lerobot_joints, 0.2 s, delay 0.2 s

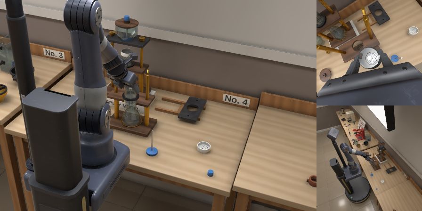R joints -7 2 131 -40 18 -125, 387 -2 997, 55 -13 -83, -23 -97 0, 55. Torso joints 512. Base. Camera -970 -592 1878, 79 27 -55, 35 -94 4
{"j1.pos": -7.4, "j2.pos": 1.9, "j3.pos": 131.2, "j4.pos": -39.6, "j5.pos": 18.5, "j6.pos": -124.6, "grip.pos": 50, "t1.pos": 512.0, "forward.pos": 0.0, "left.pos": 0.0, "turn_left.pos": 0.0}

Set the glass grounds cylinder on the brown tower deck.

{"j1.pos": -11.4, "j2.pos": 8.2, "j3.pos": 124.8, "j4.pos": -34.0, "j5.pos": 16.9, "j6.pos": -132.7, "grip.pos": 45, "t1.pos": 512.0, "forward.pos": 0.0, "left.pos": -0.3, "turn_left.pos": 0.0}
